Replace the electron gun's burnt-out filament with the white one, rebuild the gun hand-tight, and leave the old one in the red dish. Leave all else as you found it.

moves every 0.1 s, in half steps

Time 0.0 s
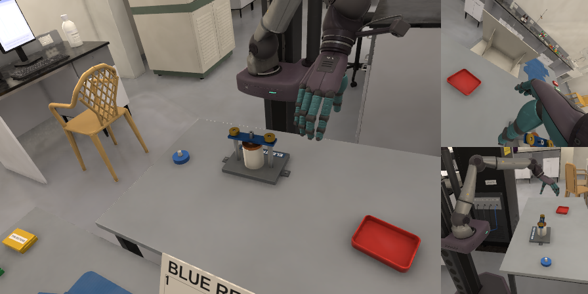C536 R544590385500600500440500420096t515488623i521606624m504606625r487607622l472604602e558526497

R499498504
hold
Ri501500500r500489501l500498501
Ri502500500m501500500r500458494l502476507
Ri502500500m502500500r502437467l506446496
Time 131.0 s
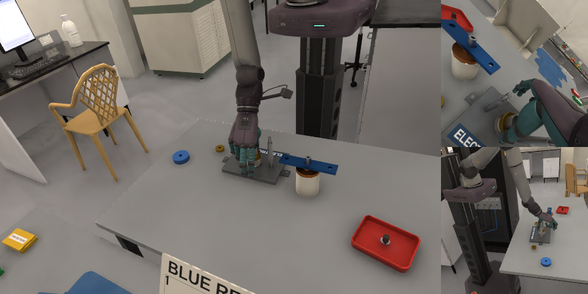C536 R503633408500600500470500405089t518490623i524594625m506594625r490540566l478539560e499497459

R514498449t510510502
R501498443t502511501
R483498453t498509501
R462496470t495504500
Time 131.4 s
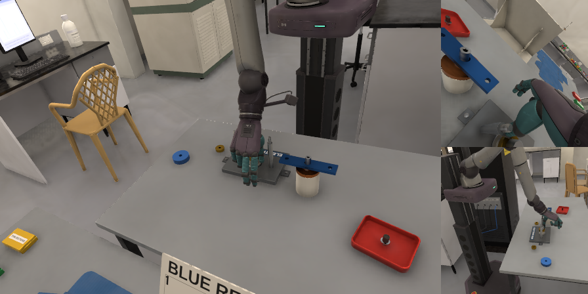C536 R503633400499600500470500405078t523501624i524594625m506594625r490540566l478539560e503498454

R446498494t493499500
R441498517t494498500
R458498538t496498500
R486498552t498499500
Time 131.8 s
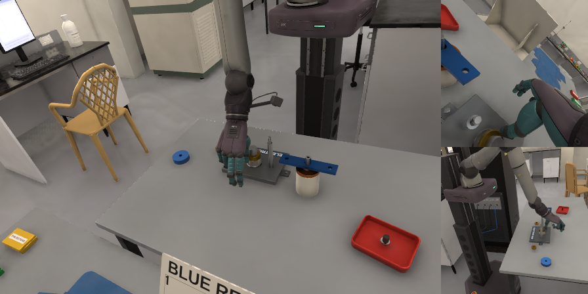C536 R494633402500600500470500405079t516500624i524594625m506594625r490540566l478539560e498499459

R512498552
R528500543
R536500532t503495499
R541500520t506493499
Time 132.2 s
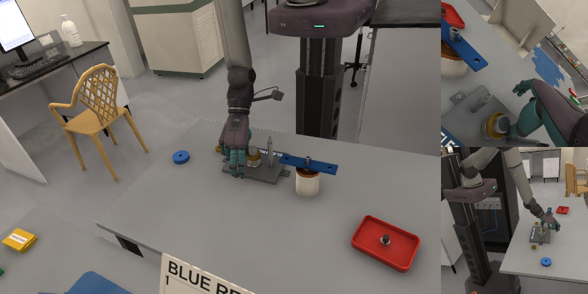C536 R496633408499600500470500405077t507503624i524594625m506594625r490540566l478539560e496497462

R543500507t510493500
R544500491t513496501
R536498475t516500501
R530498464t517504502
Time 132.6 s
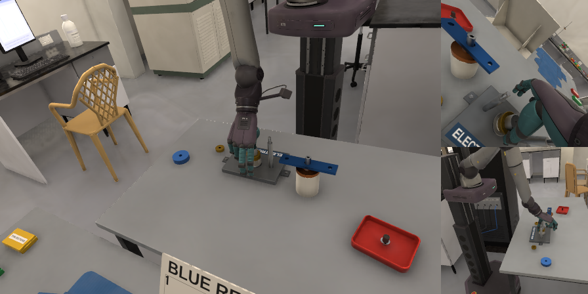C536 R502633409500600501471501404089t505490622i524594625m506594625r490540566l478539560e499497459

R530496460t519508502
R540496466t521513503
R538498492498494502500t512517502
R529500535500478500500t497506501
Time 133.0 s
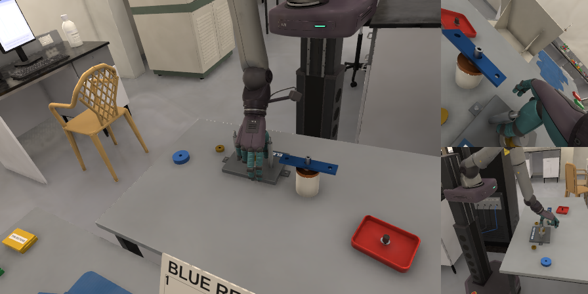C536 R507633404499600500471500404079t525500624i524594625m506594625r490540566l478539560e503497455

R513498561498464500500t493501500
R493498572498456502500t491498500
R477498557498454502500t494498500
R476500537500452500500t497498500
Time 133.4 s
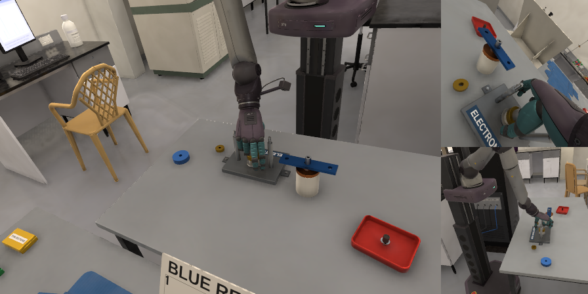C536 R507633413500600499493499400078t516501625i524594625m506594625r490540566l478539560e492498467

R485500520500452500500
R488500512500452500500
R491498509500454500500
R491498507500454500500
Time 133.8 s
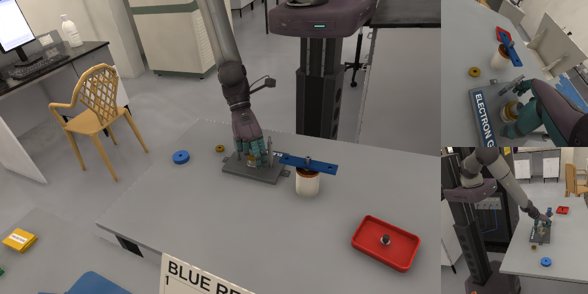C536 R505633416500600500525500403080t516500625i524594625m506594625r490540566l478539560e481506486

R491496505500462500500
hold
R496498501498490500500
hold
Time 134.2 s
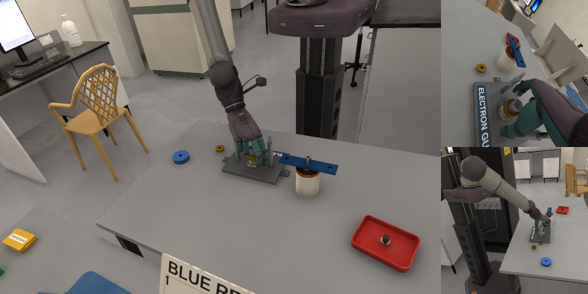C536 R503633417500600500538500407080t516500625i524594625m506594625r490540566l478539560e474519501

R502500500
hold
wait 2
Rt499511500i500486500m501488500
R504498503502500500500
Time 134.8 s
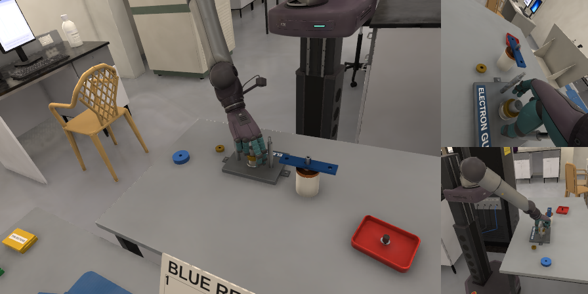C536 R503633417500600499538499407067t515505625i524587625m506588625r490540566l478539560e474520502

Rt500510500i500487500m500488500
Rt500509500i500488500m500488500
Rt500510500i500488500m500488500
Rt500509500i500488500m500488500
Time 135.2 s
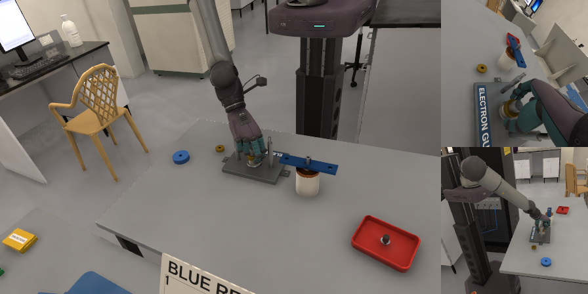C536 R504633417500600500538500407040t515517625i524572625m507573625r490540566l478539560e474519502

Rt500510500i500496500m500490500
Rt500510500i500501500m500500499
Rt501507498i499495499m500496498
R502500502500504500500t502521494i498487497m499488495r500500498l500501498
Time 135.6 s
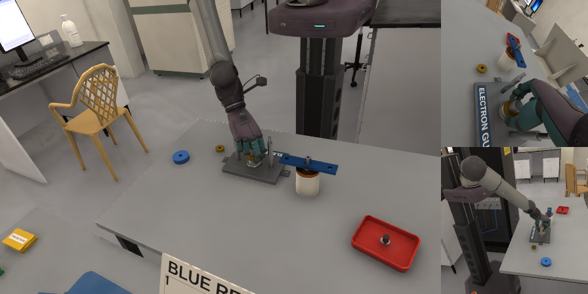C536 R503633417500600500538500407035t515521625i524571626m507571625r490540566l478539559e474519501

R504502501500524500500t504534487i497478493m499480492r500500497l501500497
R506502501500546500500t504538486i497478493m499479492r500500497l501501497e557390365
R504500501500562500500t506539485i497478493m499479492r500500497l501501497e587376327
R500498500500570500500r500500497
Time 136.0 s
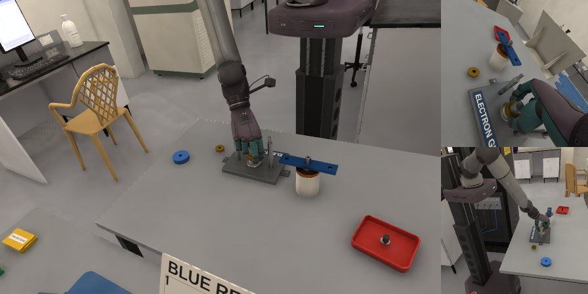C536 R505633417501600500514500401032t508521624i523567625m506570625r490540562l479540556e481505485

R496498501500574502500t513540485i498481494r500500497l500500498
R492498501500570502500t512540484m499478491r500500497l500500498
R491498503501550504500
R491498503502528502500t513540484m499477491r500501497l500501498
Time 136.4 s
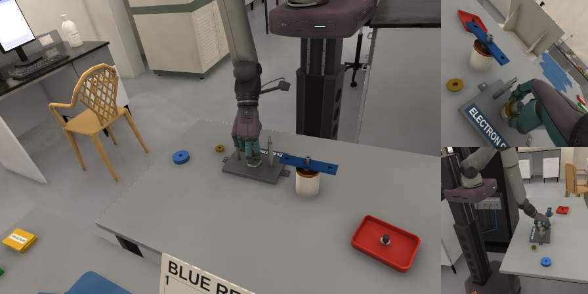C536 R505633416501600500479500402030t510522624i525565625m506570625r490540559l479540553e495497465

R493498505
hold
Rt514540484m499476490r500501499l500501499
hold
Rt507521495i498491498m499487496
R493496505t499500500i500499500m500499500r500499500l500499501
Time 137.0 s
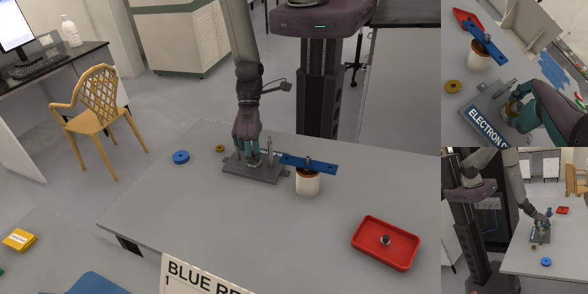C536 R505633416500600500477500403031t511522624i525566625m506571626r490542557l478542551e496496463

Rt499498500i500502500m500502500
Rt499496500i500504500m500504500
R499490504500502500500t501491499i499509499m500510499r500499502l500500502
R502480502500504500500t503481499i500522499m500520499r500500504l501499504
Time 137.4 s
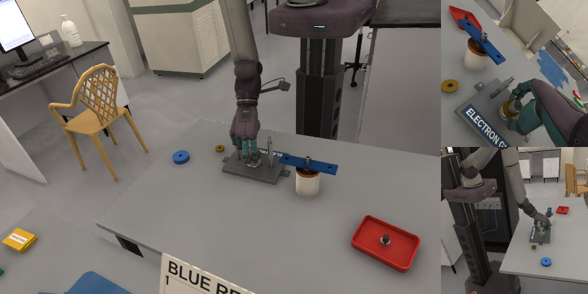C536 R503632417500600500476500403047t511515624i526574625m506579626r490540558l478541553e496495463

R509460495500508500500t504482499i499529498m500518499r500499503
R518442487500510500500t503488500i498517500m500511500r500500506l500500503
R539432472500512500500t502496500i498504500l500500502
R558430454500514500500t501500501i499497501
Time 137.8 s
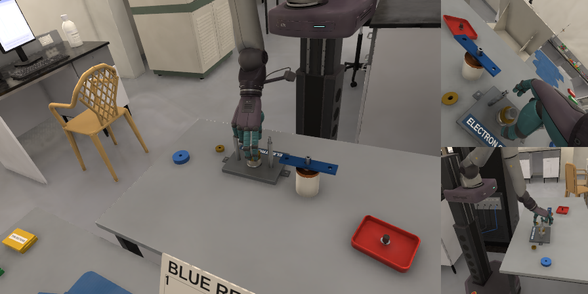C536 R506624415500600500471500404080t514500624i524596625m506594625r490540564l478540557e503487462

R576438437500514500500r500500502l500500501
R588450426500514500500l500500501
R595462421500512500500i500499500
R595468421500512500500l501499502
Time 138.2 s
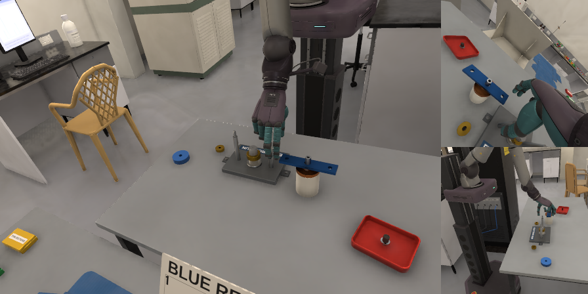C536 R519615403500600500463500407078t515500625i524594625m506594626r490540566l478540558e522479452

R590474427500512500500
R579480435500514500500
R560490450500514500500
R542498466500512500500
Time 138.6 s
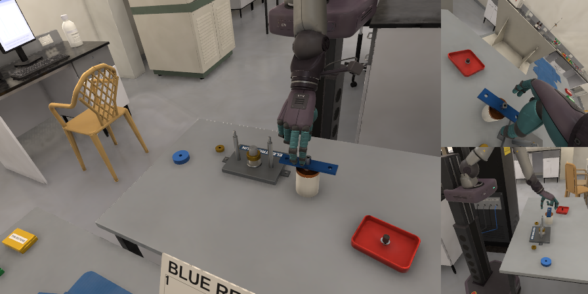C536 R534612390500600500455501411078t515500625i524593625m506594626r490540566l479539560e543477445

R523502483
R509502493
hold
hold
